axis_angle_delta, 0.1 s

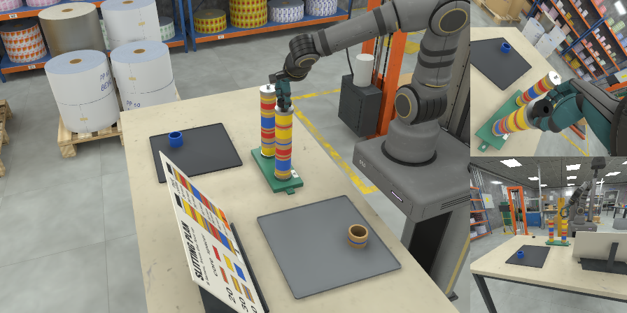R 363 -190 1072, -1 0 -100, -12 -99 0, 33, tips 14 15 105, 19 61 105, 4 60 105. Base. Camera 824 749 1646, -25 -77 -59, -94 35 -5

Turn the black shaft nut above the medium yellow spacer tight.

position: -0.1 -0.1 0.0; rotation: -0.03 -0.04 -1.00 12.1; gripper: 1.8; thumb: 0.1 2.3 -0.6; index: -0.1 -1.4 -0.3; middle: 0.0 -0.8 -0.2
base: 0.0 0.0 0.0
